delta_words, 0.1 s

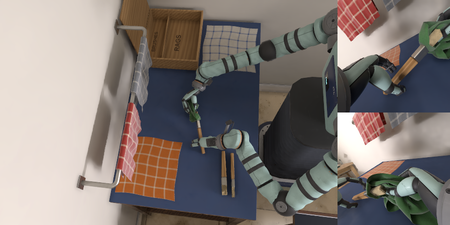R -16 1316 537, 13 42 -90, -99 0 -14, 0, tips 16 31 106, 22 43 106, 3 36 104. L 17 1338 407, -32 92 23, 94 28 19, 47, tips 12 -8 104, 17 -68 105, 4 -68 105. Base. Camera 1364, -8 92 38, 100 9 0

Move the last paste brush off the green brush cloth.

R right 0t498518494i494488496m500499499 L left 3 down 2 away 13 tipaway 3 tipright 1 close 2t500498500i500500500m500500500 B500500500
